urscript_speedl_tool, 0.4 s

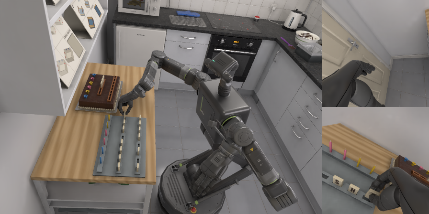R -96 933 1026, -3 98 -21, -100 -3 -4, 3, tips 15 38 124, 24 55 126, 6 56 125, -10 41 62, -21 40 56. L 253 741 492, 0 100 1, 75 0 66, 96, tips 15 12 123, 21 -106 124, 4 -106 125, -13 -107 122, -28 -104 102. Base. Camera 999, 8 64 76, 99 -12 0

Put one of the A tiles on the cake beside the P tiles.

speedl(in_tool([-0.106, 0.110, -0.112, 0.00, 0.00, 0.01]), a=5) # right
rq_move(255) # right
set_thumb([0.000, 0.000, 0.000]) # right
set_index([0.000, 0.000, 0.000]) # right
set_middle([0.000, 0.000, 0.000]) # right
set_ring([0.000, 0.000, -0.006]) # right
set_little([-0.001, 0.000, -0.006]) # right
speedl(in_tool([-0.001, 0.000, 0.000, 0.00, 0.00, 0.00]), a=5) # left
rq_move(0) # left
set_thumb([0.000, 0.000, 0.000]) # left
set_index([0.000, 0.000, 0.000]) # left
set_middle([0.000, 0.000, 0.000]) # left
set_ring([0.000, 0.000, 0.000]) # left
set_little([0.000, 0.000, 0.000]) # left
set_base([0.000, 0.000, 0.000])
